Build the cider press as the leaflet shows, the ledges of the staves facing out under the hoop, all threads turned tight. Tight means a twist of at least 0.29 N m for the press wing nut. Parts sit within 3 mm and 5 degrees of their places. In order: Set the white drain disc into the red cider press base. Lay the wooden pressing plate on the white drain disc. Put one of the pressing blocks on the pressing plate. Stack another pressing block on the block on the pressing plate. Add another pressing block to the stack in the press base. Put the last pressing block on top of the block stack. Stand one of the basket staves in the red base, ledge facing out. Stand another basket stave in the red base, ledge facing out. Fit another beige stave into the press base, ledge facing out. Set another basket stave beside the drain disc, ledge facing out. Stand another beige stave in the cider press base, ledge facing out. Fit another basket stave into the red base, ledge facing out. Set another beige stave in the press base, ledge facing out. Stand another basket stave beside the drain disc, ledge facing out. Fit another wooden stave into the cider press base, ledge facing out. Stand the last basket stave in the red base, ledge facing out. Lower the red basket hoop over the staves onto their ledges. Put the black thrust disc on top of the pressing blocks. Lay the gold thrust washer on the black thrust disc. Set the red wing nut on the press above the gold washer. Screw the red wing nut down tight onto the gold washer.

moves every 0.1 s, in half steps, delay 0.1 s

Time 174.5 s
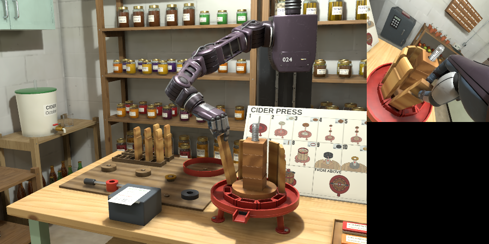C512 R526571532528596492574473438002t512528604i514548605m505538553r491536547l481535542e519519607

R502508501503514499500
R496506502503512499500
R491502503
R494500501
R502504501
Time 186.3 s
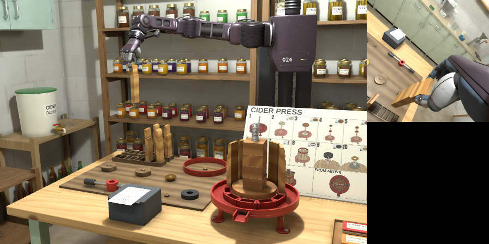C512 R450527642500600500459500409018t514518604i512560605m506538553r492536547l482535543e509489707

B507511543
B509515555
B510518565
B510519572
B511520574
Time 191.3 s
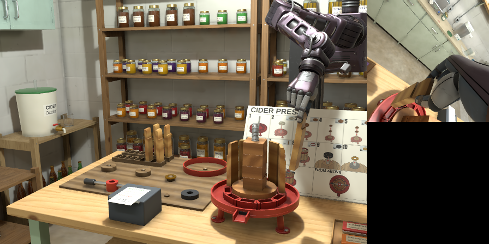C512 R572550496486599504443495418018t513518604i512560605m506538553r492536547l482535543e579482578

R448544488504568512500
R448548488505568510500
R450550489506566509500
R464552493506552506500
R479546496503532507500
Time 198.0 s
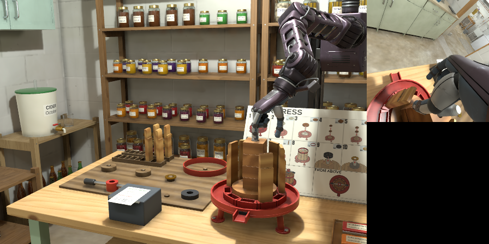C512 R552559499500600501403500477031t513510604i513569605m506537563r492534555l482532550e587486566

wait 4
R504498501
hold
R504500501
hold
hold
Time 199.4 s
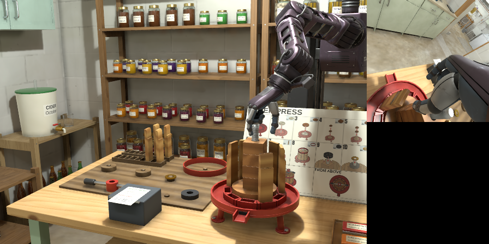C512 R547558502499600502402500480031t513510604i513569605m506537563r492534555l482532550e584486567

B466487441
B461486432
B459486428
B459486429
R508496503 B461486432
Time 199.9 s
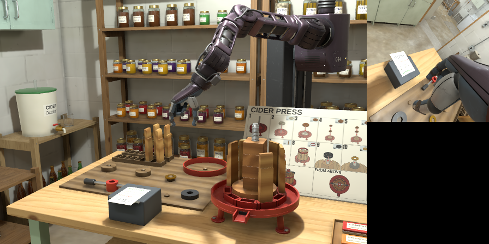C512 R493558537500600501400500503031t513510604i513569605m506537563r492534555l482532550e548486590

B466488441
B473490452
B482493467
B491496483
B495497490
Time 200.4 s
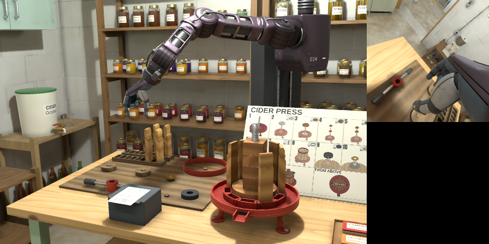C512 R458558572501600500402501520031t513510604i513569605m506537563r492534555l482532550e520485617

B493492483
B486485467
B479479451
B473474439
B469471432
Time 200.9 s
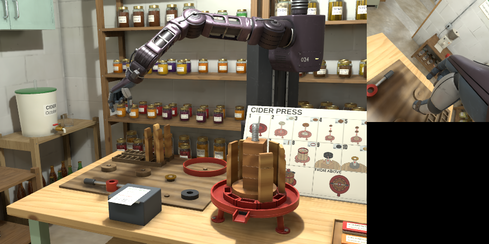C512 R440558592500600501405500531031t513510604i513569605m506537563r492534555l482532550e507486629

B468469428
B469470429
B472472435
B476477446
B481482457
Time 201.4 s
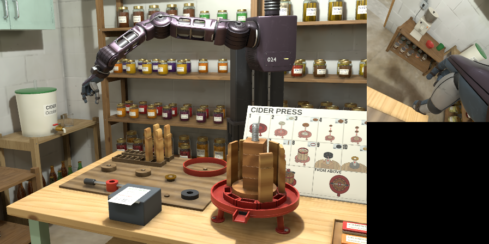C512 R403558648501600500416500554031t513510604i513569605m506537563r492534555l482532550e479485666

B488488473
hold
hold
hold
hold
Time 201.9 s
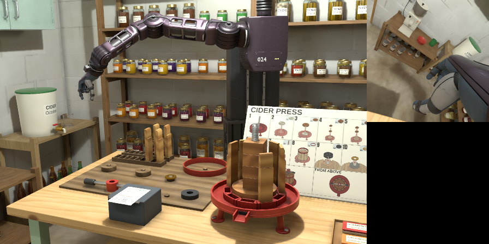C512 R397558662501600501419500559031t513510604i513569605m506537563r492534555l482532550e471485680

hold
hold
hold
hold
hold
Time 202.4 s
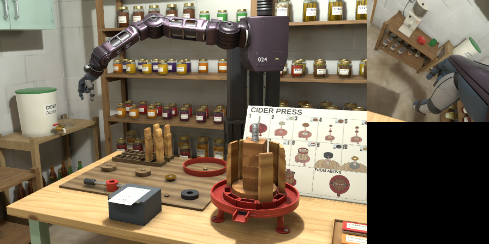C512 R397558663501600500419500559031t513510604i513569605m506537563r492534555l482532550e471486679

hold
hold
R531506504502516497500
R563514505506532494500
R596522510507548493500
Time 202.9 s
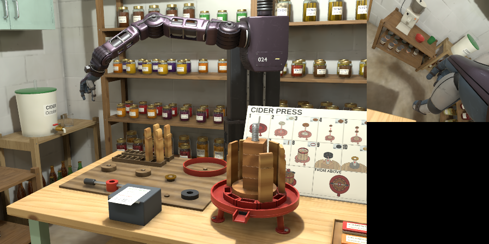C512 R400559663502600501423501564031t513510604i513569605m506537563r492534555l482532550e471485680

R615528511509560489500e503478485
R626532508509568487500e500474464
R628534502508568484500e500474450
R628534495506568483500e499482447
R627534488506570483500e499492447
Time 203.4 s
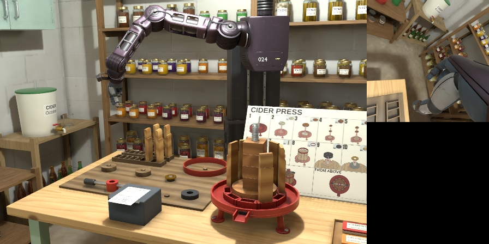C512 R429567665513599504465501594031t513510604i513569605m506537563r492534555l482532550e472479675

R627534480504570483500e499496447
R625534474501570484500e500500450
R623532468499570483500e499504461
R616534466498564482500
R588540471497548486500
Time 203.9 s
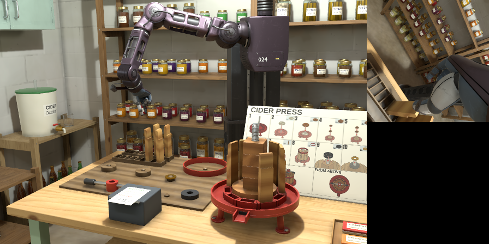C512 R459575659525597494523500597031t513510604i513569605m506537563r492534555l482532550e472476664

R555544481498530492500
R525530490
R510512495498506499500
hold
hold
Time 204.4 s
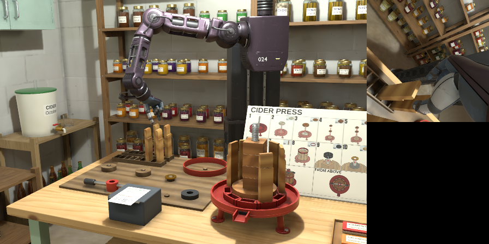C512 R469582655528595487541500591031t513510604i513569605m506537563r492534555l482532550e471482662

hold
hold
hold
R500500500
hold
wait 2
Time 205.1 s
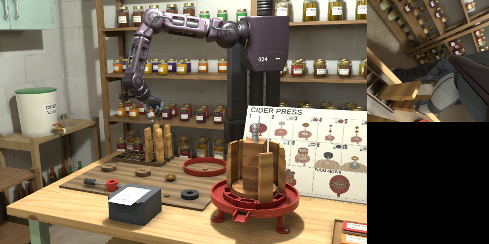C512 R469582656528595487542500591031t513510604i513569605m506537563r492534555l482532550e471482662

R503516499500498500500
R503532502500496500500
R503540502
R503534499
R503522499
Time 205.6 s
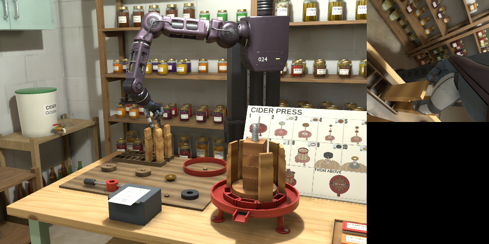C512 R469588656529595487540500592031t513510604i513569605m506537563r492534555l482532550e470486661

hold
R503500499
Rt500505500i500495500
hold
Rt500505500i500495500
Rt500504500i500495500
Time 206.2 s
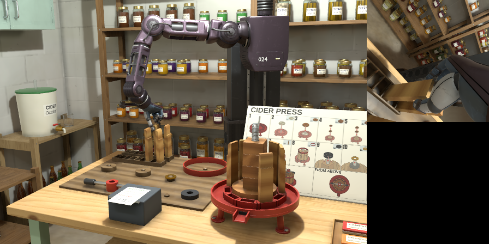C512 R469590656529595487540500592026t513513604i513566605m506537563r492534555l482532550e470488660

Rt500504500i500495500
Ri500495500
Rt500505499i501494499
Rt501520495i502481495m500500498r500500498l500501499
Rt503533488i505469487m500500497l501500498
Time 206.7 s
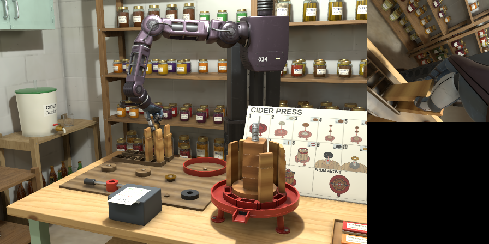C512 R469590656529595487540500592020t513516604i513561605m506537562r492534555l482532550e470488660

Rt504536485i506466484r500500497l501500498
Rt504537485i507465484m500500497l501500498
Rr500500498l501500498
R503496499m500500497r500500498l500500498
R503482499r500500498l500500498
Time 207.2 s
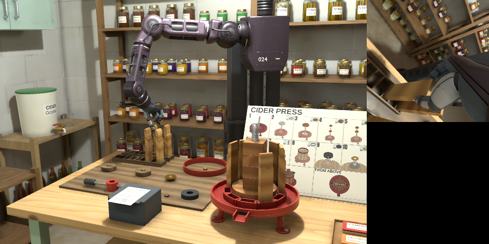C512 R469590656529595487540500592018t513518604i512560605m506537558r492534552l483533547e470488660

R503468499
R503462499m500500498r500500498l500501498
R503466499
R501478498
Rm500500498r500501498l500501499
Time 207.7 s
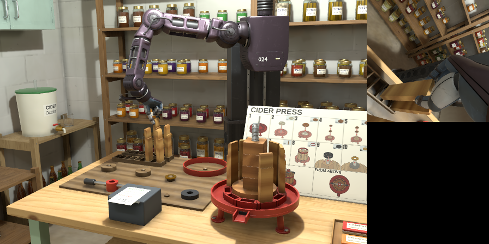C512 R469583656528595487540500592018t513518604i512560605m506537555r492534549l482534544e471483662

hold
hold
hold
R503468499t503536484m500501499r499501499l500501500
R503436499
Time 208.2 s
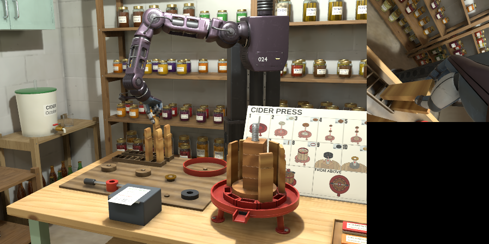C512 R469583656529595487540500592018t513518604i512560605m506537553r492535547l482534543e471482662

R503404499
R504390501e530416512
R502382501t503536485i507464483r500501500e541406496
R503384499e546410485
R502406497e541430484
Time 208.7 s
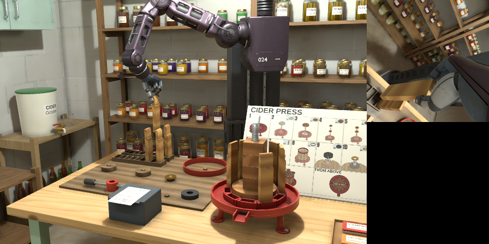C512 R469557656528595487540500592018t513518604i512560605m506538552r491536547l482535543e477463665

R502430497e530454491
R503464499
R502486501
R502498501
hold
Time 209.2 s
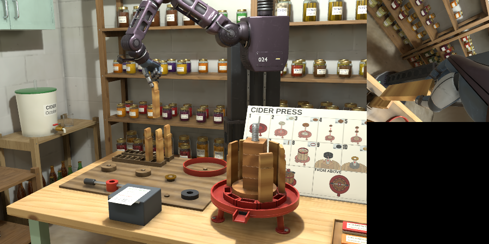C512 R469545656528595487540500592018t513518604i512560605m506538552r491536547l482535543e484452663

hold
B501501503
B504504513
B508508528
B512512542
B515516554
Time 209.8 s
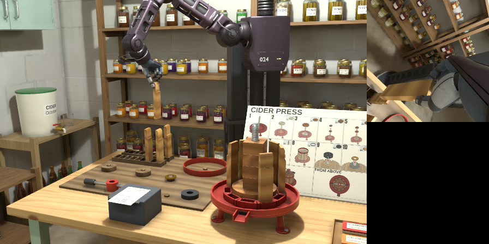C512 R471545651529595488536500593018t513518604i512560605m506538552r491536547l482535543e487452658

B518519564
B520521572
B521522576
B520522574
B519521571
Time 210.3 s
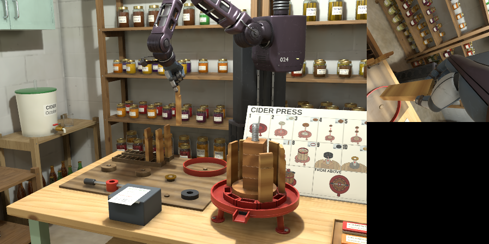C512 R496545617531595496513500599018t513518604i512560605m506538552r491536547l482535543e509452628

B518519566
B516517557
B513513546
B509509532
B505504516
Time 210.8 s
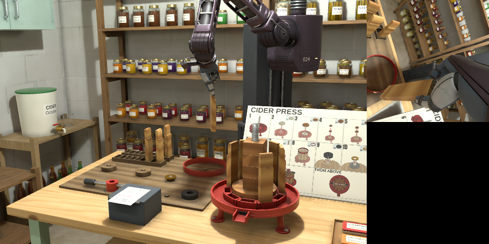C512 R525545591531595503491500600018t513518604i512560605m506538552r491536547l482535543e535452605

hold
hold
hold
hold
hold
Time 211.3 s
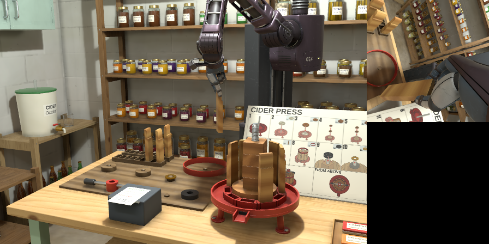C512 R528545589531595504488500599018t512518604i512560605m506538552r491536547l482535543e538452602

hold
hold
R501498498500496500500
R501494484502480504500
R503490466506460506500e533500457
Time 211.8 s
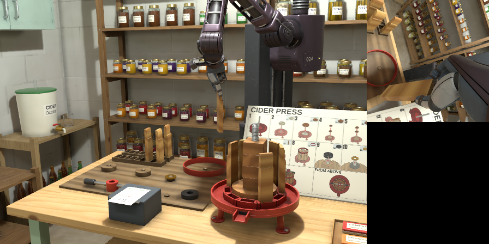C512 R529545589531595504487500599018t512518604i512560605m506538552r491536547l482535543e538452602

R503486452508442510500e555496438
R504486446510434511500e562496438
R506486444510432511500e553498451
R503484447508432510500e552496460
R502484449505432510500e550492468
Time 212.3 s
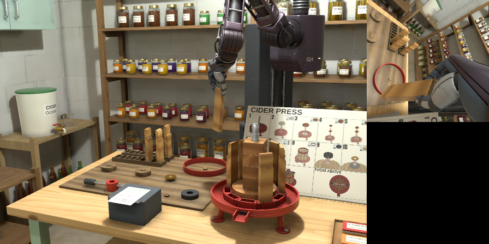C512 R528543578518596522444491582018t512518604i512560605m506538552r491536547l482535543e550451591

R502484449505432510500e548490474
R503484447503432509500
R503484447501432510500
R502484449497432508500e518486505
R502484453497432508500e488490518
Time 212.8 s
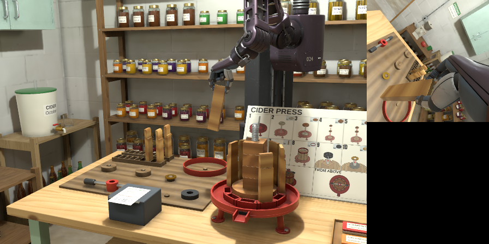C512 R528539565493595530409482537018t512518604i512560605m506538552r491536547l482535543e561448585

R501484451496430507500e471492526
R500484452496432507500e468494527
R500484450494430506500e463496531
R501484451495432504500e450502537
R500488450494432501500e445506540
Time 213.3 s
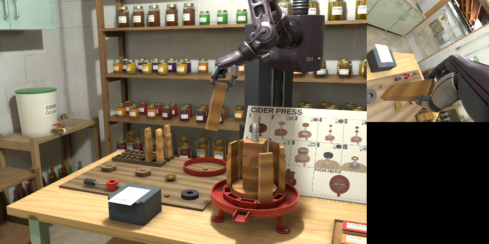C512 R527535551473595517405477480018t512518604i512560605m506538552r491536547l482535543e556445591

R497492450496432499500
R497496450497430498500
R498496448498430496500
R498498448499430494500
R495502449499430494500
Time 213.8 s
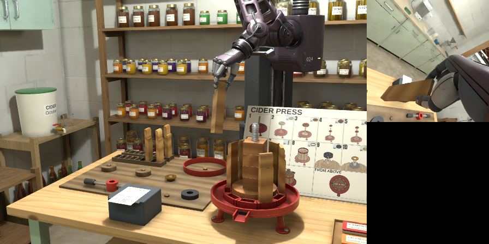C512 R526533539470595499428476434018t512518604i512560605m506538552r491536547l482535543e546446600

R493512448499430494500
R493524448502432494500
R494542446504432493500
R496558445506432494500
R496574445508430495500
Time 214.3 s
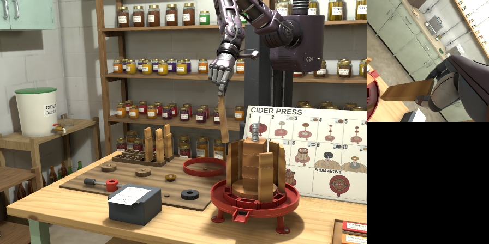C512 R525538524482597484482480404018t512518604i512560605m506538552r491536547l482535543e535455603

R494584443509430497500
R497592443509432497500e487628436
R499592447509438497500e497644438
R498584463507454497500
R495570482506472499500
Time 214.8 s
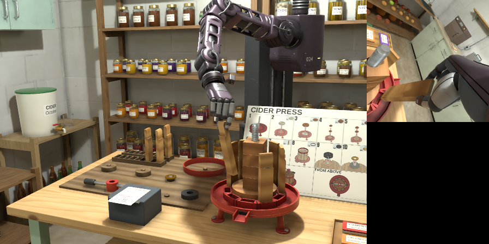C512 R525558509495599485539488409018t512518604i512560605m506538552r491536547l482535543e531482590

R496542495
R499520502500496500500
Rt505536484
hold
hold
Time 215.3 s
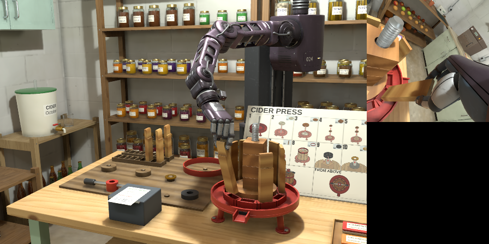C512 R524569506498599487551490415018t512518604i512560605m506538552r491536547l482535543e532498587

hold
R502498504
R503496507
hold
hold
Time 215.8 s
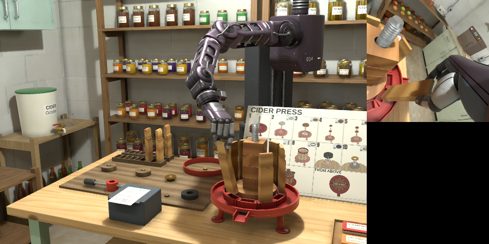C512 R524569506498599487551490415018t512518604i512560605m506538552r491536547l482535543e531498587

hold
R503506502501504498500
R505512503502506497500
R504510505501506496500
hold
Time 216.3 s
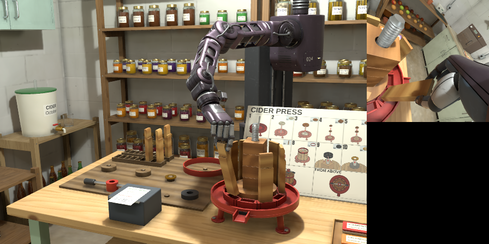C512 R524570507499599488549490413018t512518604i512560605m506538552r491536547l482535543e532498587

R502498504
hold
hold
R503504502
R501510503503498499500
R497508505
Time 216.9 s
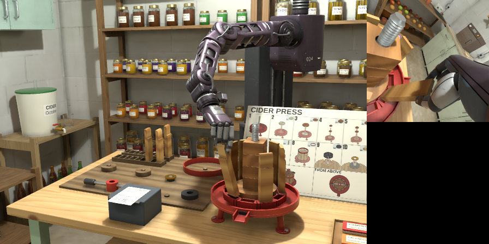C512 R524571507499599487548489413018t512518604i512560605m506538552r491536547l482535543e531499587

R493504507
R496500507
R501504506
R512504503498500506500
R521502504498500513500
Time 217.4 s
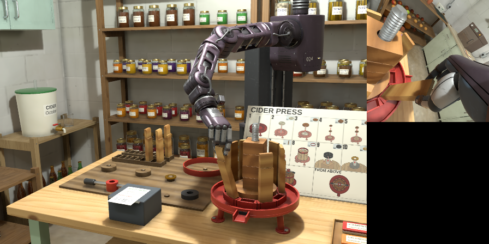C512 R523573507500599488548490413018t513518604i512560605m506538552r491536547l482535543e532502587

R526500505499500516500
R524500506499500516500
R516500505
hold
R503500502
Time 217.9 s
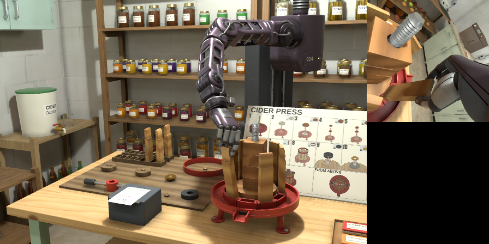C512 R527573507489599487549494413018t513518604i512560605m506538552r491536547l482535543e532496587

hold
hold
R514504504499500509500
R523508505498498518500
R529510507497498522500
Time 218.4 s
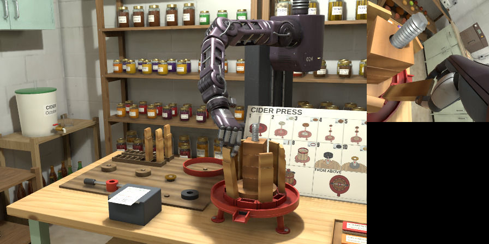C512 R528574507487598487549495413018t512518604i512560605m506538552r491536547l482535543e532495587

R527510506497500519500
R519506503498500513500
Rt504528491i505472490
Rt501510498i501490498
Rt500499500i501501500
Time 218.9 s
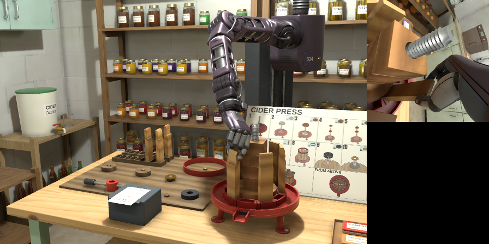C512 R532576508474595485551501414019t513518604i512560605m506538552r491536547l482535543e534491585

Rt500497500i501503500
Rt500496499i501505500
Rt500492500i500508500m500499504r500498502l500498502
Rt500494500i500506500m500498506r500499502l500499502
Rt500498500i500501500m500499507r500498505l500498504
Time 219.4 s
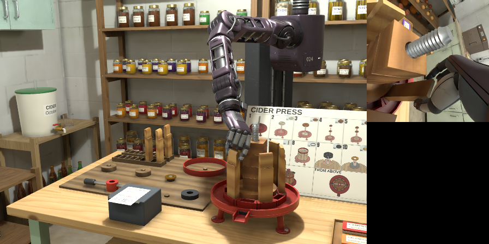C512 R532576508474596485551500414027t513513604i513566605m506538553r491536547l482535543e534491585

R503496502t500501500m499500505
R503480502m499500504l500500502
R503462502t500506500i500494500r500500504l501500503
R502450504i500495500
R502446504i500495500
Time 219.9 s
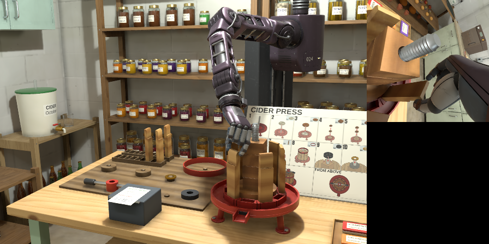C512 R533572508474596485550500414025t513513604i513565605m505536562r491534554l482533549e534488585

R501450503t500504500i500495500
R501458503
R501474503t500503500i500496500
R502488501t500503500
Ri500497500
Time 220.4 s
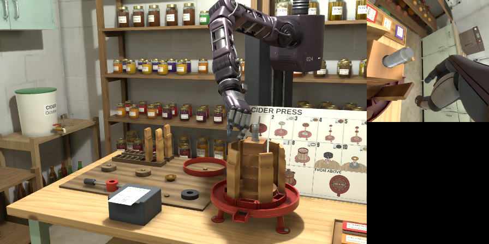C512 R532562508474596485550500414017t513518604i513559605m505536562r491534555l482533550e535479586

Rt501514497i502485496m500500499r500500498l500500499
Rt500505499i501494499m501500500r500500499l500499500
Rt501516496i502484495m500500498r500500498l500500499
Rt499494502i498509502m500500501r500500501l500500501 B499500499
B491498489
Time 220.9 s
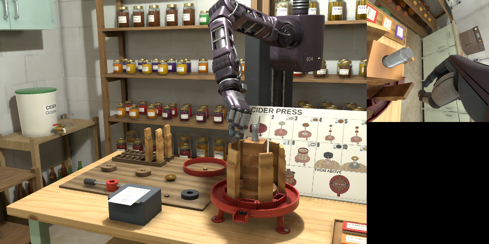C512 R532562508474596485550500414000t514531602i515545602m505536561r492534554l482533549e535479586

Ri498512503 B477496472
B463494455
Ri500501500 B455493445
B455493445
B462494454
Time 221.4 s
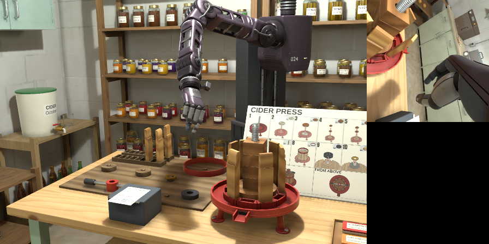C512 R498562532473596489538500408013t513521605i513557605m505536562r492534555l482533550e515479606

B476496471
B489498485
B489495484
B477490468
B464485451
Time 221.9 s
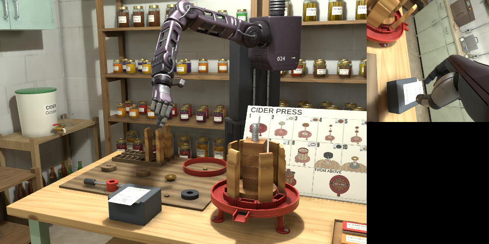C512 R478562550471595492529501404013t513521605i513557605m505536562r492534555l482533550e499479625

B458484443
B458484444
B466487455
B480491473
hold
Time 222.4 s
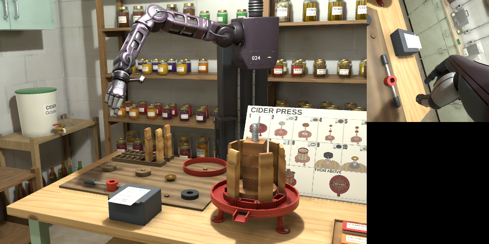C512 R437562592471596496511500401013t513521605i513557605m505536562r492534555l482533550e474479659

hold
hold
hold
hold
hold
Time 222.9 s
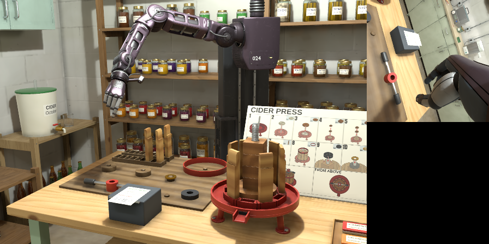C512 R437562591471596498510501401013t513521605i513557605m505536562r492534555l482533550e472479662

hold
hold
hold
hold
hold
